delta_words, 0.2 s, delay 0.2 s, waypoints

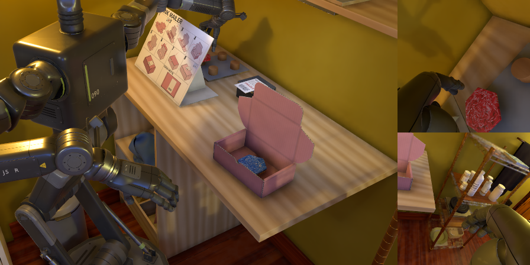R -82 666 673, 17 97 19, 98 -17 -1, 80, tips 15 -1 124, 21 94 126, 4 95 126, -13 95 122, -28 96 107. L 71 777 1772, -20 98 -10, 40 -1 -92, 96, tips 15 12 123, 24 -106 124, 6 -107 125, -10 -41 66, -22 -39 59. Base. Camera 1797, 2 58 81, 100 -4 0

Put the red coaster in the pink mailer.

R right 0 tipaway 0 close 1t500500500i500500499m500500500r500501500l500501500 L left 26 up 1 away 28 tipaway 1 ccw 7t499500500i500500500m501501500r500500500l500500500 B500500500
